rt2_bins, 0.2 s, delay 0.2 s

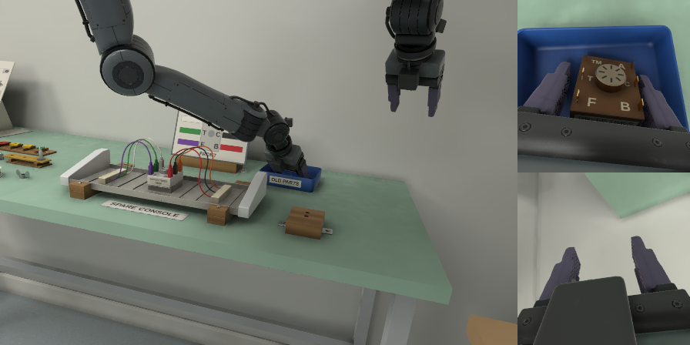R 460 -244 245, 61 -11 -79, 18 98 0, 64. L 594 49 0, 66 -9 -74, -14 -99 0, 76. Base. Camera -361 -261 309, 88 38 -30, 42 -90 7

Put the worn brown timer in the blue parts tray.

0 128 128 128 128 128 128 80 123 129 138 128 128 128 49 128 128 128
